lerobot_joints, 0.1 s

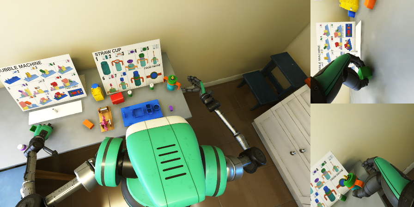R joints 35 59 -36 112 45 -15 98, 594 -138 923, 32 92 -24, 94 -33 -1, 81, tips 15 -1 124, 21 95 125, 4 95 125, -13 95 122, -27 93 108. L joints 88 139 -105 107 118 -15 -84, 222 705 833, 14 61 -78, -97 25 2, 34, tips 15 -22 124, 24 -71 125, 7 -71 125, -10 -41 58, -21 -40 52. Torso joints 186. Base. Camera -17 16 1849, 44 3 -90, 8 -100 0
{"right_j1.pos": 34.7, "right_j2.pos": 59.0, "right_j3.pos": -35.8, "right_j4.pos": 112.0, "right_j5.pos": 44.7, "right_j6.pos": -14.9, "right_j7.pos": 98.1, "right_grip.pos": 85, "right_thumb_x.pos": 15.2, "right_thumb_y.pos": -1.2, "right_thumb_z.pos": 124.1, "right_index_x.pos": 21.1, "right_index_y.pos": 95.3, "right_index_z.pos": 125.4, "right_middle_x.pos": 3.6, "right_middle_y.pos": 94.8, "right_middle_z.pos": 125.1, "right_ring_x.pos": -13.0, "right_ring_y.pos": 95.4, "right_ring_z.pos": 121.8, "right_little_x.pos": -26.8, "right_little_y.pos": 93.3, "right_little_z.pos": 107.6, "left_j1.pos": 87.6, "left_j2.pos": 139.2, "left_j3.pos": -105.2, "left_j4.pos": 107.4, "left_j5.pos": 118.1, "left_j6.pos": -14.6, "left_j7.pos": -83.6, "left_grip.pos": 35, "left_thumb_x.pos": 15.0, "left_thumb_y.pos": -22.3, "left_thumb_z.pos": 124.1, "left_index_x.pos": 23.8, "left_index_y.pos": -71.0, "left_index_z.pos": 125.4, "left_middle_x.pos": 6.5, "left_middle_y.pos": -71.1, "left_middle_z.pos": 125.0, "left_ring_x.pos": -9.5, "left_ring_y.pos": -40.8, "left_ring_z.pos": 57.8, "left_little_x.pos": -21.4, "left_little_y.pos": -40.4, "left_little_z.pos": 52.3, "t1.pos": 186.0, "forward.pos": 0.0, "left.pos": 0.0, "turn_left.pos": 0.0}

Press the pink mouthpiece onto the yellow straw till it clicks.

{"right_j1.pos": 34.8, "right_j2.pos": 59.0, "right_j3.pos": -35.8, "right_j4.pos": 112.0, "right_j5.pos": 44.7, "right_j6.pos": -14.9, "right_j7.pos": 98.1, "right_grip.pos": 85, "right_thumb_x.pos": 15.3, "right_thumb_y.pos": -1.4, "right_thumb_z.pos": 124.0, "right_index_x.pos": 21.0, "right_index_y.pos": 95.5, "right_index_z.pos": 125.3, "right_middle_x.pos": 3.6, "right_middle_y.pos": 94.8, "right_middle_z.pos": 125.1, "right_ring_x.pos": -13.0, "right_ring_y.pos": 95.5, "right_ring_z.pos": 121.8, "right_little_x.pos": -27.7, "right_little_y.pos": 96.0, "right_little_z.pos": 107.0, "left_j1.pos": 85.2, "left_j2.pos": 140.1, "left_j3.pos": -99.1, "left_j4.pos": 107.5, "left_j5.pos": 120.7, "left_j6.pos": -22.1, "left_j7.pos": -81.3, "left_grip.pos": 20, "left_thumb_x.pos": 16.3, "left_thumb_y.pos": -41.7, "left_thumb_z.pos": 119.1, "left_index_x.pos": 22.5, "left_index_y.pos": -60.4, "left_index_z.pos": 123.2, "left_middle_x.pos": 6.1, "left_middle_y.pos": -61.2, "left_middle_z.pos": 121.9, "left_ring_x.pos": -10.0, "left_ring_y.pos": -41.4, "left_ring_z.pos": 56.7, "left_little_x.pos": -21.1, "left_little_y.pos": -40.4, "left_little_z.pos": 52.0, "t1.pos": 186.0, "forward.pos": 0.2, "left.pos": 0.1, "turn_left.pos": 0.0}
